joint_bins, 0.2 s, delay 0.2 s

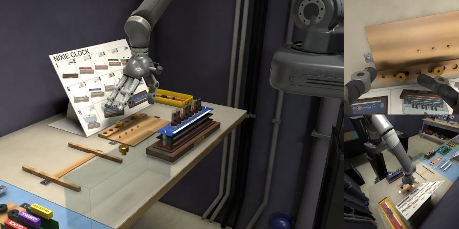R joints 27 53 21 96 -39 43 -68, 622 -112 85, -1 1 -100, 41 91 0, 70, tips 0 -57 176, 30 125 157, 0 36 165, -30 125 157. Torso joints 890. Base. Camera 135 1078 541, 27 -89 -36, -95 -30 3

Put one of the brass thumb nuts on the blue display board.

128 132 129 123 126 130 119 71 128 134 119 128 128 128 128 128 128 128 128 128 128 128 128 128
